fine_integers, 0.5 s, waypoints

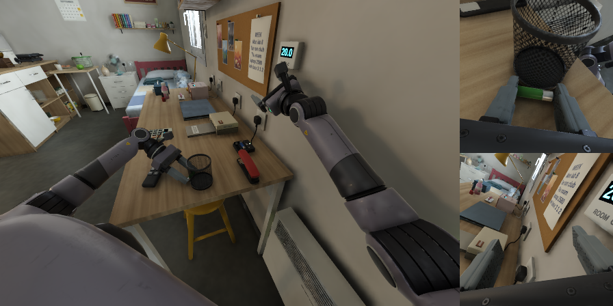R 680 160 1034, 76 65 1, 51 -60 62, 94. L 435 348 768, 10 -82 -57, -99 -12 0, 49. Camera 136 37 1170, 72 35 -60, 43 -90 0
67965,16020,103353,-16982,-13939,-22091,9400,43503,34774,76841,17484,-15593,9179,4873

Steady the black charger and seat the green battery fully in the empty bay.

68004,16057,103313,-16987,-13943,-22087,9400,43522,34770,76638,17513,-15661,9197,3879
